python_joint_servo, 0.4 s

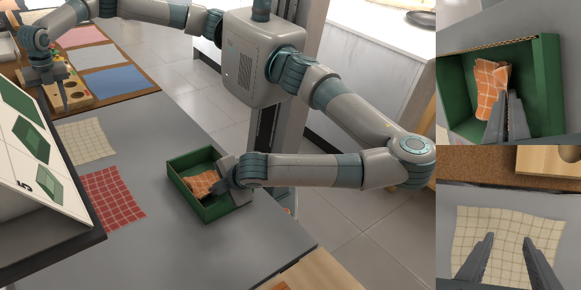R joints 105 31 -107 72 106 -85 -48, 728 -240 873, -1 1 -100, -100 6 1, 50. L joints 103 83 -112 124 116 -59 31, 430 315 808, 1 -59 -81, 0 81 -59, 3. Torso joints 550. Base. Camera 826 875 1549, -45 -63 -64, -83 55 4
right.servo_j([1.831, 0.533, -1.872, 1.260, 1.843, -1.481, -0.830])
right.gripper.move(0.050)
left.servo_j([1.801, 1.448, -1.960, 2.170, 2.030, -1.034, 0.542])
left.gripper.move(0.003)
torso.move(0.550)
base.move(0.000, 0.000, 0.000)

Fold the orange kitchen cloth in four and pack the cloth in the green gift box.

left.servo_j([1.816, 1.443, -1.951, 2.177, 2.016, -1.061, 0.574])
left.gripper.move(0.017)
